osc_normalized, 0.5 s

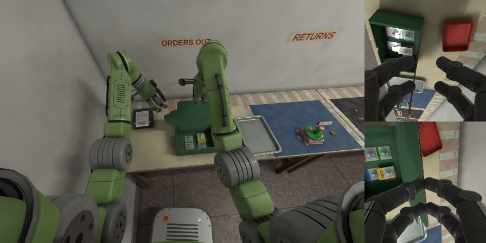R 570 -58 1122, 37 4 -93, 93 6 37, 0, tips 18 -7 147, 18 5 147, -18 6 146, -18 -6 146. L 574 115 1061, 7 -46 -89, 96 26 -6, 26, tips 18 21 146, 18 -21 146, -18 -21 146, -18 21 146. Base. Camera 107 3 1572, 58 2 -81, 3 -100 0

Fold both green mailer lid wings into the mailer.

[0.044, 0.009, 0.023, -0.029, 0.002, 0.076, 0.99, 0.000, -0.006, -0.002, 0.000, 0.007, 0.000, 0.000, 0.007, 0.001, 0.000, 0.000, 0.000, -0.070, 0.013, -0.086, 0.027, -0.075, -0.172, 0.58, 0.000, 0.000, 0.000, 0.000, 0.000, 0.000, 0.000, 0.000, 0.000, 0.000, 0.000, 0.000, 0.000, 0.000, 0.000]
